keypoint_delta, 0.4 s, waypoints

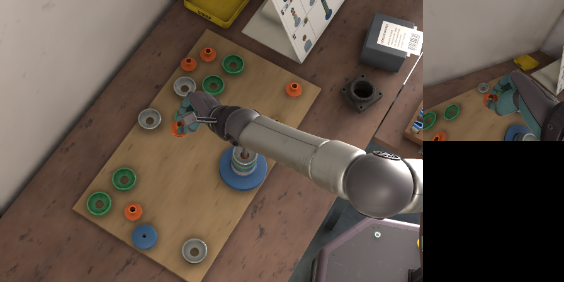R -56 1296 639, -49 87 -8, -16 0 99, 5, tips 15 32 124, 16 59 125, 7 45 63, -10 43 56, -22 42 51. Camera 1500, 1 91 42, 100 -1 0

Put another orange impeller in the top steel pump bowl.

R645403475501500498500500488t501512497i502489496m500500500r500500500l500500500
